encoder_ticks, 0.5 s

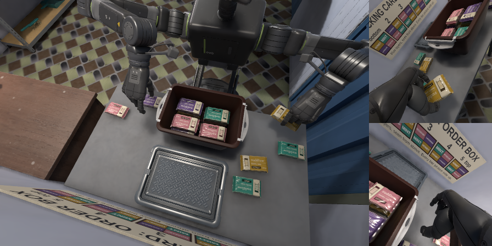R joints 152 49 -107 114 91 -80 66, 520 -192 173, -3 -1 -100, 100 -5 -3, 38, tips 15 10 125, 15 83 125, 6 43 74, -10 41 64, -21 39 58. L joints 136 88 -90 128 101 -79 15, 413 312 107, -7 2 -100, -88 47 7, 34, tips 15 -13 125, 14 -80 125, 7 -44 66, -10 -40 59, -21 -40 53. Torso joints 101. Base. Camera 782 39 666, -40 -15 -90, -27 96 -4
3782,2606,830,3342,3082,1135,2795,38,15,10,125,15,83,125,6,43,74,-10,41,64,-21,39,58,3596,3047,1026,3503,3200,1146,2220,34,15,-13,125,14,-80,125,7,-44,66,-10,-40,59,-21,-40,53,101,0,0,2048

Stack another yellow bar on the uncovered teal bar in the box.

3740,2831,849,3347,3032,1106,2608,39,15,10,125,15,82,125,6,43,74,-10,41,66,-21,39,59,3616,2861,1021,3339,3489,1145,1769,19,16,-40,119,17,-52,119,7,-45,63,-10,-41,58,-21,-40,52,102,0,0,2048
